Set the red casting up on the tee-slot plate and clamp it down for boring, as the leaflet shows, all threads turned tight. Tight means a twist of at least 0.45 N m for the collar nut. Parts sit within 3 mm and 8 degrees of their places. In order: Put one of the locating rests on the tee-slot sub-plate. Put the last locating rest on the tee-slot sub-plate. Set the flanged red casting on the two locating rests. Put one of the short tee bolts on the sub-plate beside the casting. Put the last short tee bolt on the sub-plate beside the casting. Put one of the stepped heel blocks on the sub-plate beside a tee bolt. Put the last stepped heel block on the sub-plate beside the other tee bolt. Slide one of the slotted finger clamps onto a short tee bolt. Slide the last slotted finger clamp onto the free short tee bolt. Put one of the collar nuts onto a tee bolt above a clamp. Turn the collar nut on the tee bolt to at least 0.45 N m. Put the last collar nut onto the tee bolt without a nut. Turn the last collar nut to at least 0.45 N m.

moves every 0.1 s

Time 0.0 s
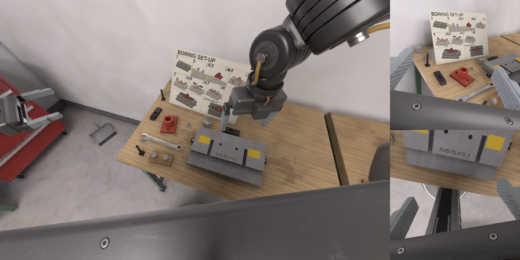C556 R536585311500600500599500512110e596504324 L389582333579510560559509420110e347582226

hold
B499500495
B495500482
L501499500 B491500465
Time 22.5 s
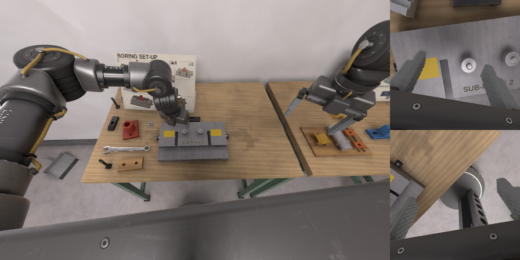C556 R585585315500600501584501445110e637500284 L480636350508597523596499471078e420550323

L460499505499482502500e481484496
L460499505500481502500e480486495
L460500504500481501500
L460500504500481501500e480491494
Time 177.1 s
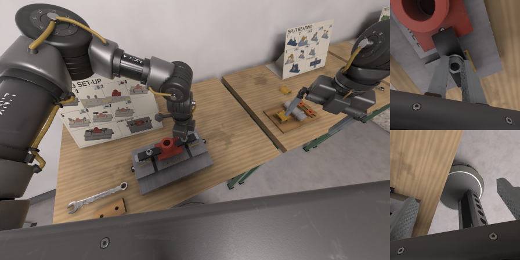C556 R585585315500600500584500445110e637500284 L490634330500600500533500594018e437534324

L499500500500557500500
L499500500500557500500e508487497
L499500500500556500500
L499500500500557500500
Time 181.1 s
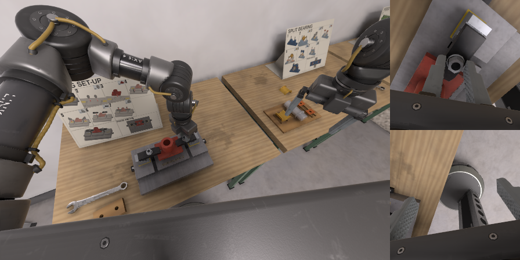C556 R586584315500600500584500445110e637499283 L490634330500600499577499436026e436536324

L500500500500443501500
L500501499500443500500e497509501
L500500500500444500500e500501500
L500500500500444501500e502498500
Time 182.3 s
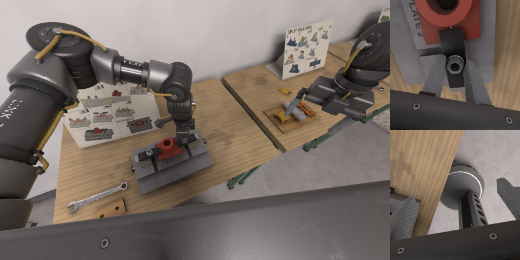C556 R585585315500600500584500445110e637500284 L490635330500600499485501599026e435540324

L500499500500443500500
L500500500500447500500
L499500500500466500500e499504500
L499500500
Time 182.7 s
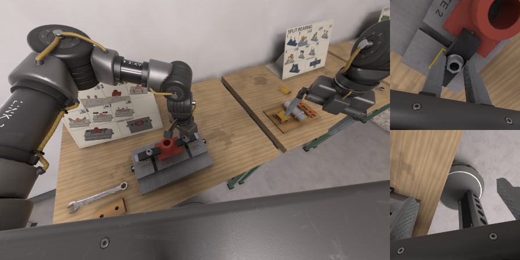C556 R585585315500600500584500445110e637500284 L490634330500600499425501567026e434542324

L500500499500498500500
L500500500500500500474
L500500500
hold
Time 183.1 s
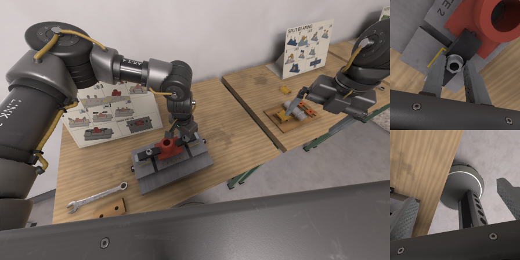C556 R585585315500600500584500445110e637500283 L490634330500600500424500565021e434541324

hold
L499500500500504500500
L500500500500522500500
L500500500500543500500
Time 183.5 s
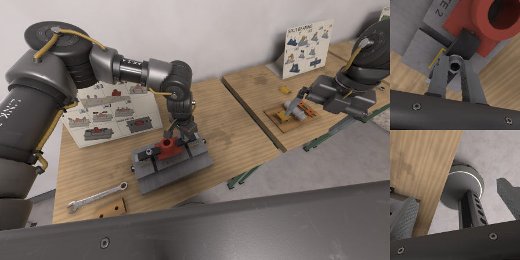C556 R585585315500600500584500445110e637500283 L490634330500600500432501574018e434540324

L500500500500554500500
L499500500500556500500e504488499
L499500500500556500500
L499500500500557500500
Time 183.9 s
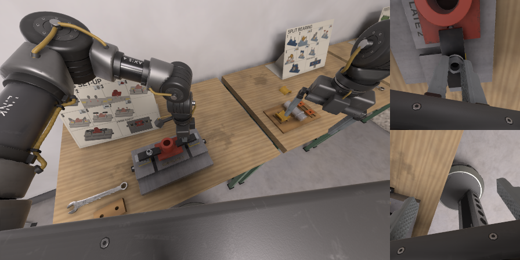C556 R585585315500600500584500445110e637500284 L490635330500600499504501600018e436537324

L499500499500557500500e506487498
L499500499500557500500
L499500499500556500500
L499500500500556500500e508487497
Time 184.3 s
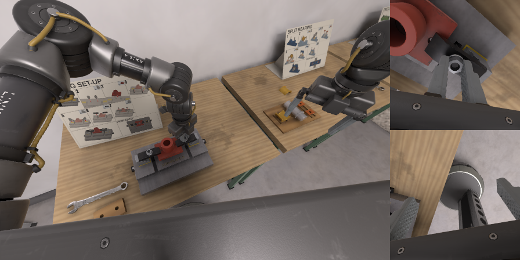C556 R585585315500600500584500445110e637500284 L490635330501600499575500566018e438532323

L499500500500556500500
L499500500500556500500
L499500500500556500500e510487496
L499500500501557500500
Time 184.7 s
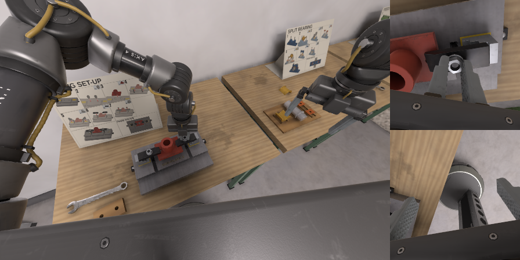C556 R585585315500600500584500445110e637500283 L490634330501600499600499492018e441526322

L499500499501556500500
L499500500500557500500e504496499
L499500500500556500500
L499500500500556500500e502500500
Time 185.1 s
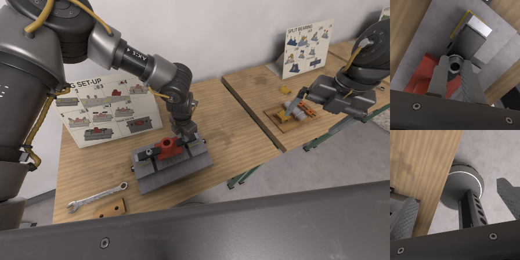C556 R585585315500600500584500445110e637500283 L490634330501600499564499423018e443524321

L499500500501557500500e501500500
L499500500501557500500e500501500
L499500500500556500500e501501500
L499500500500556500500e501500500
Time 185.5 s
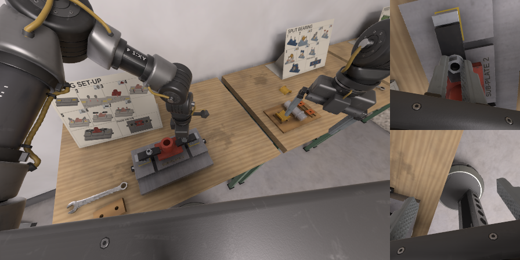C556 R585585315500600500584500445110e637500283 L490634330501600499489499401018e443524321

L499500500500557500500e501501500
L500500500501557500500
L500500500501557500500e501501500
L500500500500552500500
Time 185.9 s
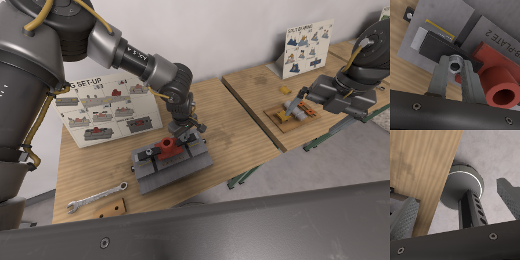C556 R585584315500600500584500445110e637500283 L490634330500600500420500440018e444523321

L499500500500534500500
hold
hold
hold
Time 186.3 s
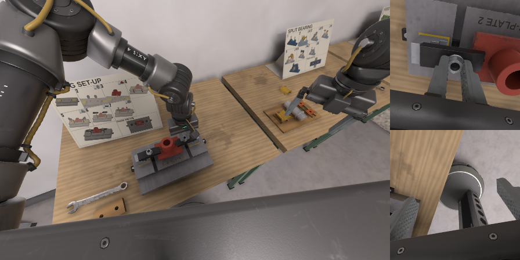C556 R585585315500600500584500445110e637500283 L490634330501600499406500466018e444523321

L500500500500500501510
L500500500500500501508
hold
hold
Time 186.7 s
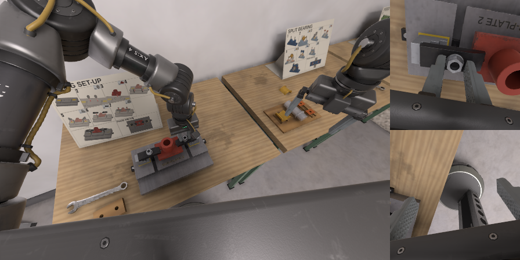C556 R585585315500600500584500445110e637500283 L490634330500600499406500466026e445523321

L500499500500488500500
L499499500500467500500
L499500500500450500500
L500501500500445500500
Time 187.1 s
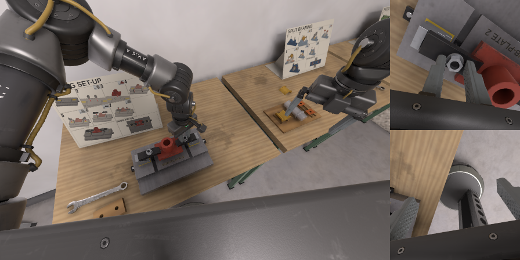C556 R585585315500600500584500445110e637500283 L490634330500600499434499425026e442525322

L500500500500444500500
L500500500500443500500
L500500499500443500500
L500500499500443501500
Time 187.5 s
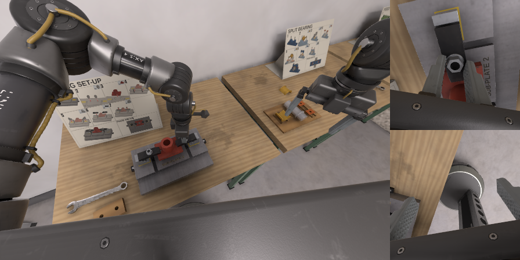C556 R585585315500600500584500445110e637500283 L490634330500600499509499400026e438531323

L500500500500444501500
L500500500500445500500
L500500500500444500500e494510502
L500500500500444500500
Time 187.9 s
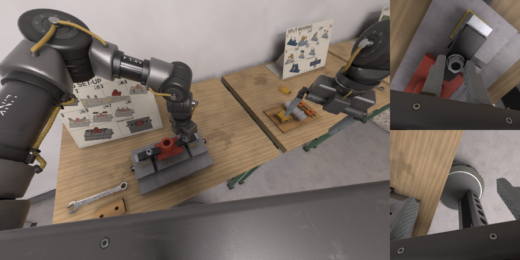C556 R585585315500600500584500445110e637500283 L490635330500600499578499437026e436537324

L500500500500443501500
L500500500500444501500
L500500500500444501500e500504500
L499500500500444500500e501498499
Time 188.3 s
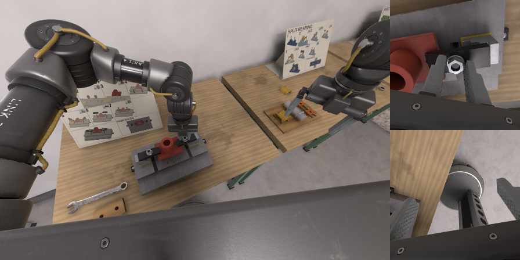C556 R586584315500600500584500445110e637499283 L490634330500600499599500512026e435540324

L500499499500444500500
L500499499500444500500e501499500
L500501500500444500500e502498500
L500500500500444501500
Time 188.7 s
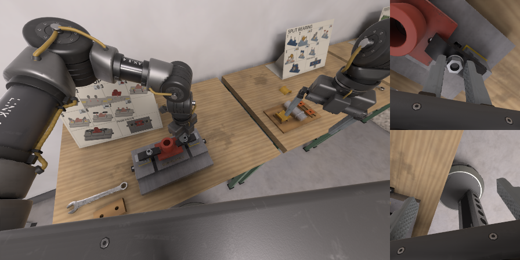C556 R585585315500600500584500445110e637500283 L490634330500600500560500580026e435539324

L500501499499444500500e500501500
L500500500500443500500e500500500
L499499500500443500500e499499500
L499500499500443500500e500499500
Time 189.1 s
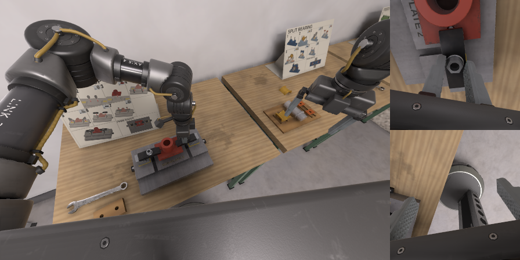C556 R585585315500600500584500445110e637500284 L490635330500600500484500599026e435540324

L499500500500443500500
L500500500499444501500e501501500
L500500500499456500500e503495499
L501499500500477500500
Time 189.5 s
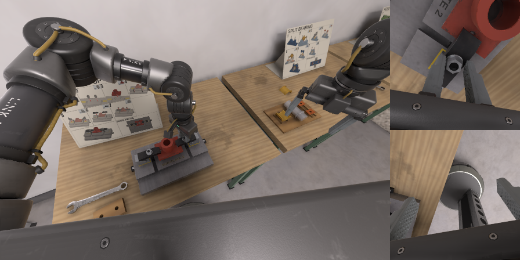C556 R585584315500600500584500445110e637500283 L490634330500600499425501566026e435539324

hold
hold
L499500500500500500474
hold
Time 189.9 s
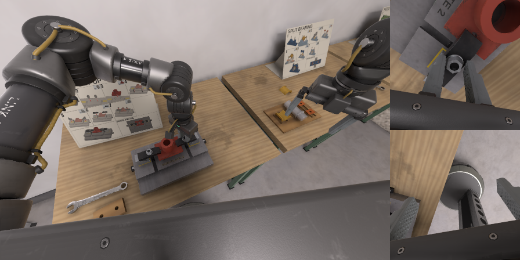C556 R585584315500600500584500445110e637499283 L490634330500600499423500564020e435539324

hold
L500500500
L500500500500513500500
L500500500500534500500
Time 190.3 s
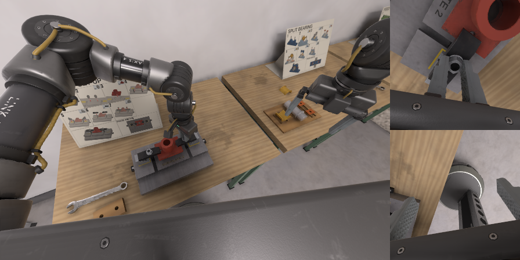C556 R585584315500600500584500445110e637500283 L490634330500600499432500573018e435538324

L500500500500550499500e506488498
L500500500500555499500
L500500500500557500500
L500500500500557500500
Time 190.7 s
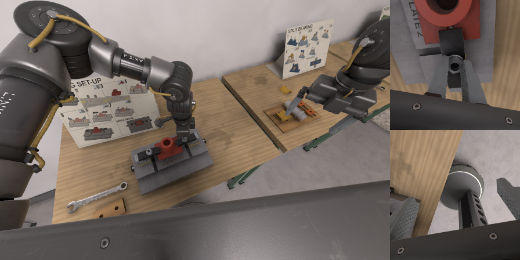C556 R585584315500600500584500445110e637499283 L490634330500600499504501600018e437534324

L500500499500557500500e507487498
L500500499500556500500
L499500499500556500500
L499500500500556500500e507488497
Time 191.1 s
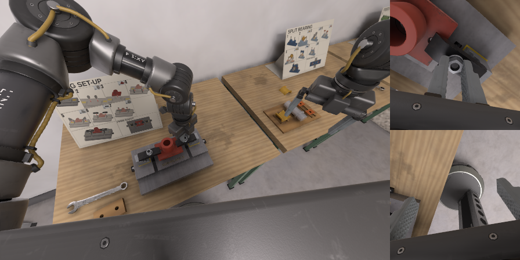C556 R585585315500600500584500445110e637500284 L490635330500600500575500567018e440530323

L499500500500557500500
L499500500500557500500
L499500500500556500500e510488496
L499500500500557500500e508492497
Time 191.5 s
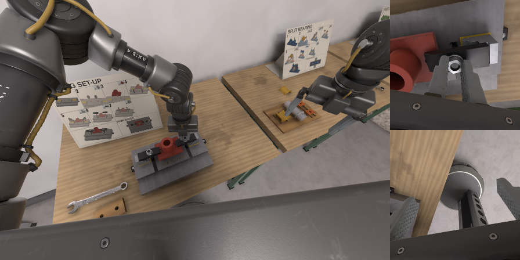C556 R585585315500600500584500445110e637500284 L490635330501600499600499492018e443525321

L499500500500557500500e505495498
L499500499500556500500e500501500
L499500499500556500500e501501500
L499500500500557500500e501500500
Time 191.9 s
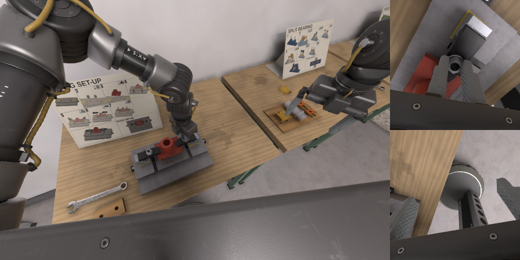C556 R585584315500600500584500445110e637500283 L490634330501600499563499423018e443524321

L499500500500557500500e501500500
L499500500501556500500
L499500500501557500500e500500500
L499500500500557500500e499502501
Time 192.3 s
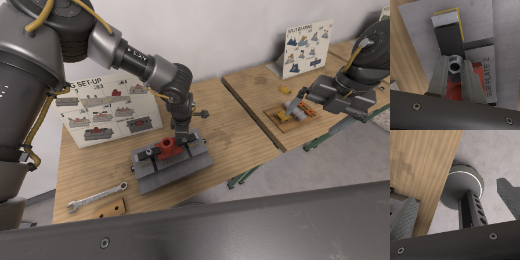C556 R585585315500600500584500445110e637500283 L490634330501600500488500401018e444523321

L499500500500556500500e499503501
L499500500500556500500
L499500500501557500500e501501500
L499500500501557500500
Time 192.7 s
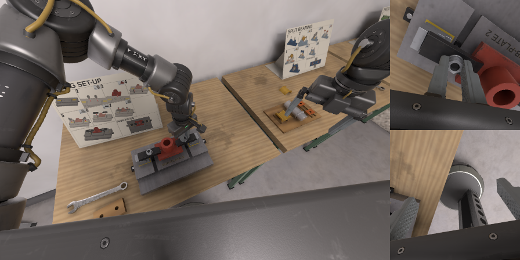C556 R585585315500600500584500445110e637500284 L490635330501600500420500440018e443524321

L500500500500544500500e504498499
L500500500500522501500
hold
L499500500500501500500
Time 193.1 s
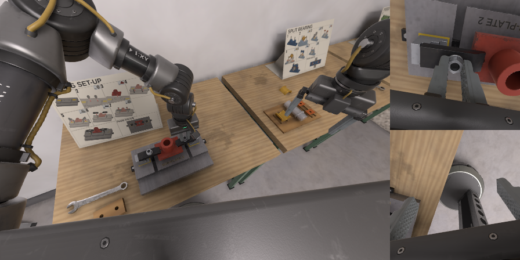C556 R585585315500600500584500445110e637500283 L490635330500600499406500466018e445523321

hold
hold
L499500500500500500510
L499500500500500500508
